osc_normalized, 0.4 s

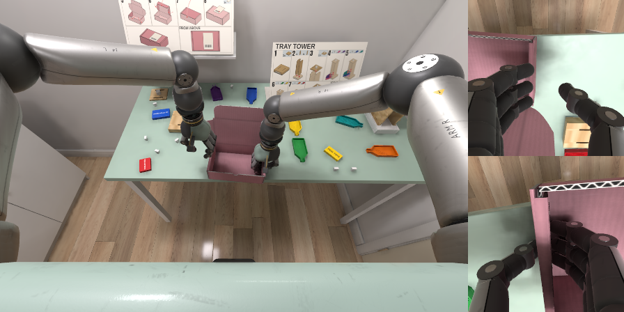R 532 -118 820, 0 0 -100, 9 100 0, 6, tips 0 -11 143, 23 13 146, 0 13 146, -23 12 146. L 534 120 940, -1 0 -100, 11 99 0, 30, tips 0 25 145, 23 -23 147, 0 -24 146, -23 -23 147. Base. Head 0 56. Camera 127 0 1504, 56 0 -83, 0 -100 0

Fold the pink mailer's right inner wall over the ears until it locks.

[0.225, -0.003, 0.003, 0.002, 0.005, 0.113, 1.00, 0.000, 0.000, 0.000, 0.000, 0.000, 0.000, 0.000, 0.000, 0.000, 0.000, 0.000, 0.000, 0.000, 0.000, 0.000, 0.000, 0.000, 0.000, 0.53, 0.000, 0.000, 0.000, 0.000, 0.000, 0.000, 0.000, 0.000, 0.000, 0.000, 0.000, 0.000, 0.000, 0.000, 0.000, 0.000, 0.000]
